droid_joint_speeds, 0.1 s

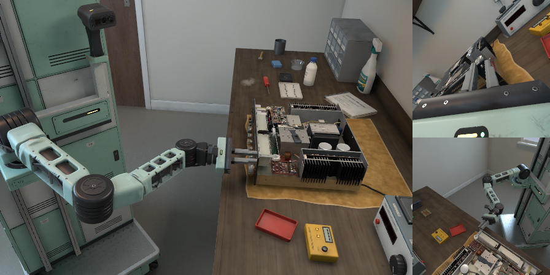R joints -7 98 85 97 -12 -58 125, 700 460 925, 69 72 0, 63 -60 -50, 16. Torso joints 594. Camera 1265 -207 1603, -63 52 -57, 63 78 2

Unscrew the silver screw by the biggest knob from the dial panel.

[0.00, 0.00, 0.00, 0.00, 0.00, 0.00, 0.00, 1.00, 0.000]
